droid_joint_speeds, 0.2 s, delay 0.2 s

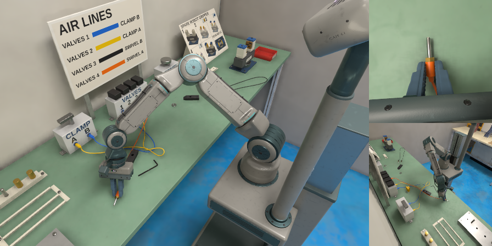R joints -2 52 57 96 -28 46 -57, 441 413 16, -17 33 -93, 87 48 1, 13. Torso joints 454. Base. Camera -53 691 810, 43 -61 -66, -82 -57 0

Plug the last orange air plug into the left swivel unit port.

[0.07, -0.08, 0.08, -0.01, 0.06, 0.10, -0.03, 1.00, 0.000, 0.000, 0.000, 0.00]
